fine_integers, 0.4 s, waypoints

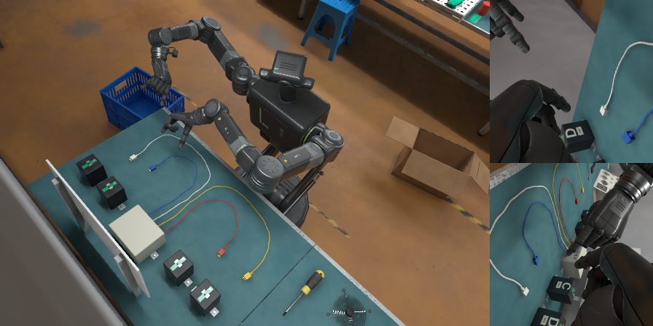R 400 -403 193, 71 0 -71, 1 100 0, 72, tips 15 -12 123, 15 106 124, 6 43 74, -10 40 67, -22 39 60. L 456 -222 145, 71 0 -71, 0 100 0, 62, tips 15 8 124, 15 -95 126, 6 -44 74, -10 -40 66, -21 -39 60. Base. Camera 943 493 1221, -47 -34 -82, -70 70 11
40010,-40267,19316,82,23549,-5,7171,1509,-1227,12299,1526,10558,12374,601,4330,7398,-972,3980,6669,-2163,3925,5967,45586,-22153,14476,42,23551,-19,6223,1501,793,12427,1491,-9477,12591,644,-4384,7416,-1033,-3977,6620,-2132,-3880,5993,0,0,0

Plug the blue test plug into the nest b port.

40065,-40283,19305,82,23555,-3,7159,1492,-1200,12307,1538,10565,12407,594,4304,7448,-975,3982,6654,-2147,3927,5962,49212,-23555,9048,50,23566,-29,4126,1513,-521,12479,1494,-7642,12556,649,-4376,7475,-1044,-3983,6669,-2169,-3863,6008,-5,-18,0
